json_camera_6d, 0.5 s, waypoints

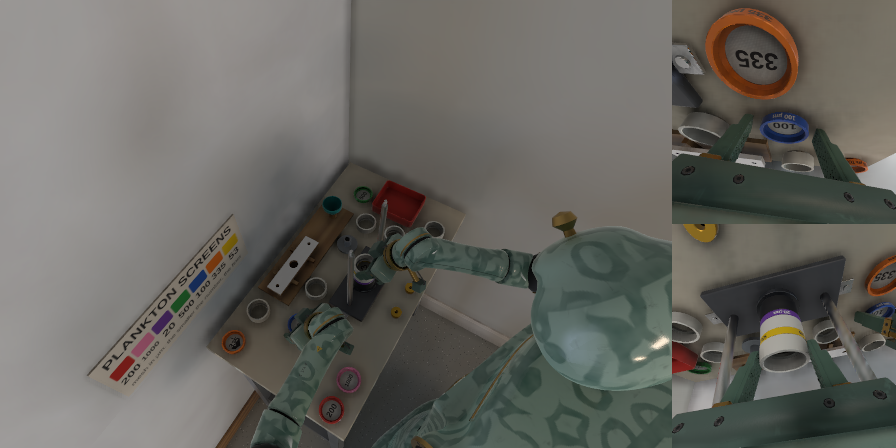R 79 103 1063, -44 24 86, -52 72 -47, 57. L -89 253 1073, -38 17 91, -68 61 -40, 75. Base. Camera 1051, -1 -55 -83
{"right": {"position": [0.079, 0.103, 1.063], "rotation": [0.731, 0.655, 0.188, -0.521, 0.715, -0.466], "gripper": 0.057}, "left": {"position": [-0.089, 0.253, 1.073], "rotation": [0.627, 0.770, 0.114, -0.682, 0.614, -0.396], "gripper": 0.075}, "base": [0.000, 0.000, 0.000]}

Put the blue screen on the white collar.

{"right": {"position": [0.079, 0.103, 1.063], "rotation": [0.733, 0.656, 0.181, -0.524, 0.714, -0.464], "gripper": 0.072}, "left": {"position": [-0.089, 0.254, 1.073], "rotation": [0.627, 0.771, 0.114, -0.683, 0.614, -0.396], "gripper": 0.058}, "base": [0.000, 0.000, 0.000]}
